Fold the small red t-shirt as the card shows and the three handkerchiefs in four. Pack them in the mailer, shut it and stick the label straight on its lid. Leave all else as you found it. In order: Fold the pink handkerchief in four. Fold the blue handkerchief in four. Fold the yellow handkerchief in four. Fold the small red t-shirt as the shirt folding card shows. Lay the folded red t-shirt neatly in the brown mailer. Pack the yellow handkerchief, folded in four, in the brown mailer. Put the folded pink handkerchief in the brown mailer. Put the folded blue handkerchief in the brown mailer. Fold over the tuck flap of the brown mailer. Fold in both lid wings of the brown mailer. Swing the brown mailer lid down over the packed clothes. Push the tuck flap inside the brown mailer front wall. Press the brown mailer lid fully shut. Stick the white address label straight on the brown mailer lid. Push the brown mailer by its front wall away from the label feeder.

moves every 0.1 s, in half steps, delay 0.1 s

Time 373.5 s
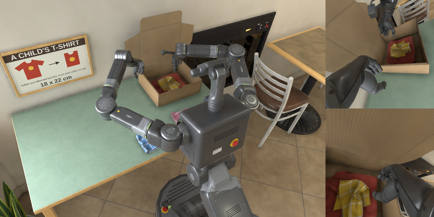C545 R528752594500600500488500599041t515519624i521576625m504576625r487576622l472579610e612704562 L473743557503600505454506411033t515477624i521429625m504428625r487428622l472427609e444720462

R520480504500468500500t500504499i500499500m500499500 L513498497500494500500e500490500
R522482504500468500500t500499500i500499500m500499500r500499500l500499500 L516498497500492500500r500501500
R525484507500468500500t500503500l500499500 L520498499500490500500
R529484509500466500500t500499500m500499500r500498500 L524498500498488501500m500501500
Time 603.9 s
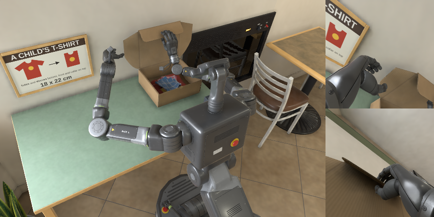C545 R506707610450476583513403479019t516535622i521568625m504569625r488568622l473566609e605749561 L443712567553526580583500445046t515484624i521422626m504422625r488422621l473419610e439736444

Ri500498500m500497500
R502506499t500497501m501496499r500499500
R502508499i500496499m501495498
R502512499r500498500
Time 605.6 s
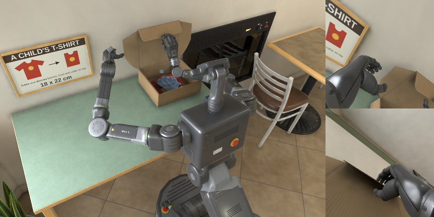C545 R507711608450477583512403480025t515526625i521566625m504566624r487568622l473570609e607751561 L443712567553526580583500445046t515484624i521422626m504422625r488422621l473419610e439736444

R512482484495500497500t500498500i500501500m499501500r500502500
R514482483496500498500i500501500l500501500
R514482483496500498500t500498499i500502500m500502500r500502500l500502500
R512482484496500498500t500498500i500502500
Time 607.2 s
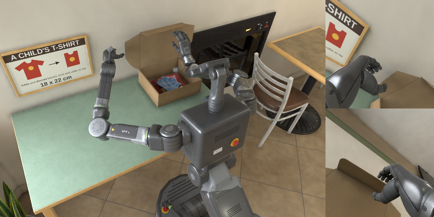C545 R524700592446501584504400503046t515516624i521578625m504577625r487578621l473580609e625746561 L443712567553526580583500445046t515484624i521422626m504422625r488422621l473419610e439736444

R535498507474488510500
R539498508474488510500e541488496
R542500511474488510500e546484495
R543500516474488510500e547488491
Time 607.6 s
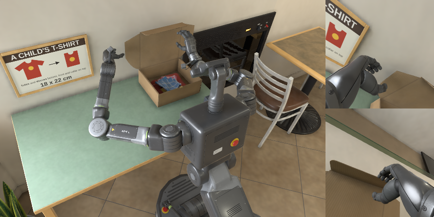C545 R531701594438513578509403523047t515516624i521578625m504577625r487578621l473580609e634744560 L443712567553526580583500445046t515484624i521422626m504422625r488422621l473419610e439736444

R544500517475488511500e549488486
R546502516475488511500
R547506517474488510500
R547506520474488510500
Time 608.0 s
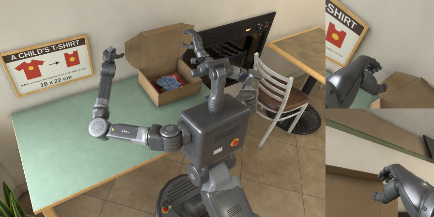C545 R541702598430522568514410542047t515516624i521578625m504577625r487578621l473580609e645742557 L443712567553526580583500445046t515484624i521422626m504422625r488422621l473419610e439736444

R545504522474488510500
R545504522474488510500
R545506522474488510500
R544506523475488508500
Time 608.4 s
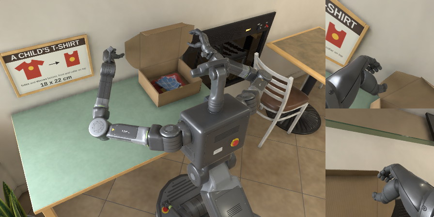C545 R550704602423529556515422560047t515516624i521578625m504577625r487578621l473580609e657738551 L444712567553526580583500445046t515484624i521422626m504422625r488422621l473419610e439736444

R545506524475488508500
R542506524474490510500
R539506524474490510500
R536506527475488508500 L502498499502500499500
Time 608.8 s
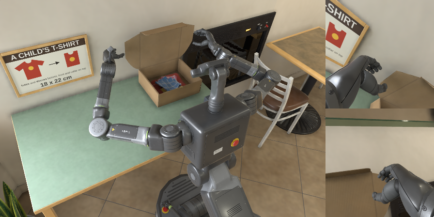C545 R558706607416533544514436575047t515516624i521578625m504577625r487578621l473580609e666734545 L444712567553526580583500445046t515484624i521422626m504422625r488422621l473419610e439736444

R535506528475488508500
R533508532474488510500 L500498497
R530510535474488510500
R528510539477488510500
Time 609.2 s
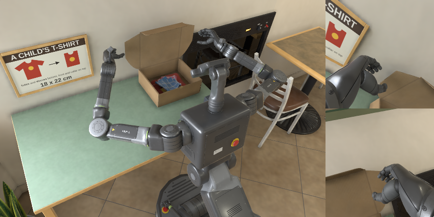C545 R565708614410534529510452587047t515516624i521578625m504577625r487578621l473580609e670730542 L444712567554526580583500445046t515484624i521422626m504422625r488422621l473419610e439736444

R527510543475488508500
R524510548474488510500
R522510550474490510500e486486515
R519512552474490510500 Le499494498
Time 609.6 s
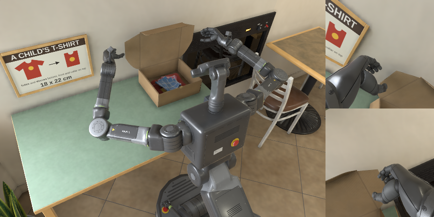C545 R570711624406531515505470595047t515516624i521578625m504577625r487578621l473580609e669728543 L444712567554526580583500445046t515484624i521422626m504422625r488422621l473419610e439736444

R519512555474488510500
R516514555475488511500
R517514556475488511500
R516514558474488510500
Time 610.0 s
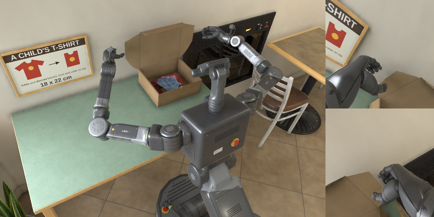C545 R574714636403525502499489599047t515516624i521578625m504577625r487578621l473580609e662729549 L444712567554526580583500445046t515484624i521422626m504422625r488422621l473419610e439735444

R515514556475488508500
R507506536485492505500
hold
hold
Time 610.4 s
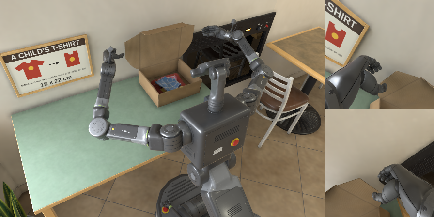C545 R576716644403521492492500600047t515516624i521578625m504577625r487578621l473580609e654731554 L444712567554526580583500445046t515484624i521422626m504422625r488422621l473419610e439735443

R502496496
hold
hold
hold
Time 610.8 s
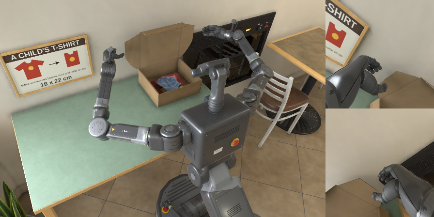C545 R576716644403521493493500600047t515516624i521578625m504577625r487578621l473580609e654731554 L444712567554526580583500445046t515484624i521422626m504422625r488422621l473419610e439735443

R497498497
R496498495
hold
hold
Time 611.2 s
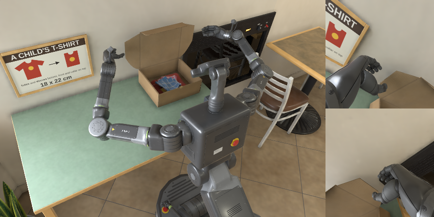C545 R576717644403521493493500600047t515516624i521578625m504577625r487578621l473580609e654731554 L444712567554526580583500445046t515484624i521422626m504422625r488422621l473419610e439735443

hold
R493492504500502500500 L497498508
R485486510 L493498519503498500500
R478482517501504502500 L494498529504496499500
R475480517 L494498532503496497500
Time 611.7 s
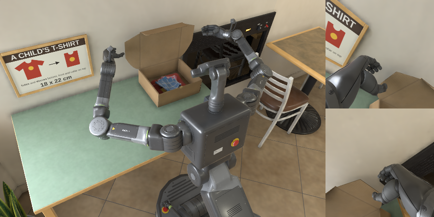C545 R574715646402521494494500600047t515516624i521578625m504577625r487578621l473580609e650730556 L443712570553525581584500445046t515484624i521422626m504422625r488422621l473419610e440736447

R472480514500506500500 L499496533503496497500
R471482506500506500500i500499500 L504496529504496499500l500501500
R472488498501506502500 L513498524504496499500
R472492492501506502500 L519498518503496497500t500499500i500501500
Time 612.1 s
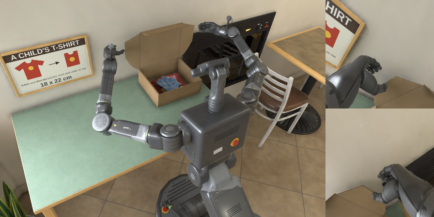C545 R568712649402521498498500600046t515516624i521578625m504577625r487578621l473580609e646729558 L443712577551522583585500448046t515484624i521422626m504422625r488422621l473420610e442737454

R470494487 L526498517502496499500t500499500m500501500
R469496482500504500500t500501500r500499500l500499500 L531498518500496500500m500501500r499501500
R466498479500504500500i500499500m500499500 L531498518500496500500
R465496478500504500500i500499500m500501500 L533498516500496500500i500501500r500501500l500501500
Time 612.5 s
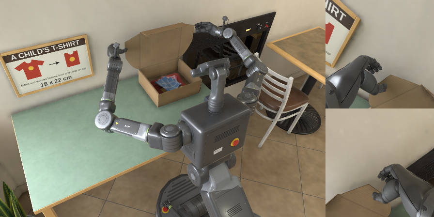C545 R561712647402520501501500600046t515516624i521577625m504577625r487578621l473579609e647728558 L449712582549521585587500450045t515483624i521423626m504423625r487422621l473420610e444738459

R465496478m500499500 L533498516500496500500m500501500
R468496478500502500500 L530498516e513500524
R470498481500502500500 L529496515503498500500e510498521
R476496481 L523496512
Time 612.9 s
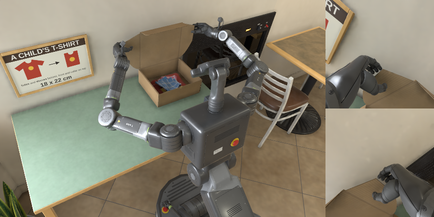C545 R554712643402520503503500600045t515517624i521576625m504576625r487577621l473579609e647727558 L455712586547521586588500452044t515483624i521424626m504424625r488423621l473421609e447738463

R484496488 L515498505500498500500
R495496494
hold
hold
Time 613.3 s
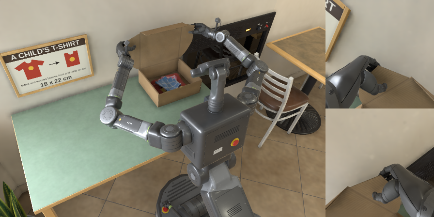C545 R551712642402520503503500600045t515517624i521576625m504576625r487577621l473579609e646726558 L458712588546521586588500453044t515483624i521424626m504424625r488423621l473421609e448738465

hold
hold
L496498495
L495500494
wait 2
